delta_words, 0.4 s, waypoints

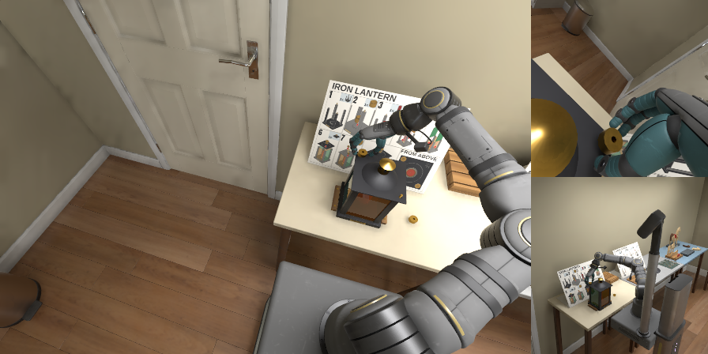R 288 550 459, 0 100 0, -95 0 30, 33, tips 13 17 104, 20 62 105, 6 62 106. Base. Head 16 56. Camera 748, 0 83 56, 100 0 0

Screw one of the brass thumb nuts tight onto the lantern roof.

R left 2 down 1 ccw 21 close 14t500507500i500492500m500492500 B500500500 E500500
